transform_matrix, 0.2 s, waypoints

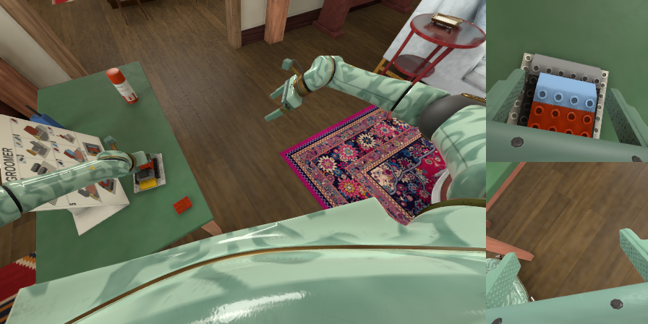R 567 -235 224, 30 57 -76, 89 -46 0, 110. L 555 318 68, 58 6 -81, 11 -99 0, 88. Base. Camera 113 -15 685, 47 -11 -88, -23 -97 0
right matrix: 0.352 0.887 0.299 0.567 0.679 -0.462 0.571 -0.235 0.644 0.002 -0.765 0.224; gripper: 0.110
left matrix: 0.807 0.108 0.581 0.555 0.089 -0.994 0.060 0.318 0.584 0.004 -0.812 0.068; gripper: 0.088
base: 0.000 0.000 0.000

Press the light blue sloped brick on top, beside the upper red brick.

right matrix: 0.352 0.887 0.298 0.567 0.679 -0.462 0.571 -0.235 0.644 0.001 -0.765 0.224
left matrix: 0.810 0.108 0.576 0.556 0.085 -0.994 0.066 0.318 0.580 -0.005 -0.815 0.068; gripper: 0.096
base: 0.000 0.000 -0.001
